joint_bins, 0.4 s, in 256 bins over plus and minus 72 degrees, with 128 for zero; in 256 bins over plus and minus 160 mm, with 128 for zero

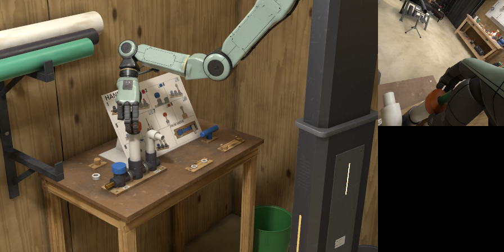R joints -32 31 66 37 -108 -102, 467 373 1000, 0 1 -100, -80 61 1, 55, tips 19 19 149, 31 93 150, 8 94 150, -13 48 79. Torso joints 835. Base. Camera -1163 1301 1801, 75 -53 -40, -58 -81 0

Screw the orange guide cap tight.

126 133 119 124 123 112 122 128 128 128 128 128 128 128 128 128 128 128 128 128 128 128 128
